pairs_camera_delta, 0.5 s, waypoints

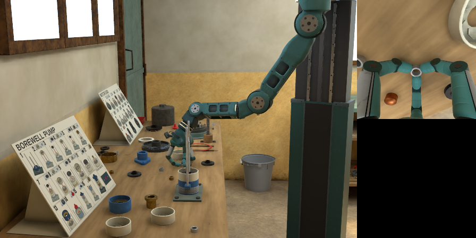R 16 199 1855, 1 98 20, 96 -7 26, 18, tips 0 -18 137, 15 8 138, -14 8 137. Base. Camera 565, -2 -98 -20

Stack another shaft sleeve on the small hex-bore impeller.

position x=+0 y=-18 z=-4 grip=-16 thumb thumb_x=+0 thumb_y=+4 thumb_z=-4 index index_x=-6 index_y=-3 index_z=-5 middle middle_x=+6 middle_y=-4 middle_z=-5
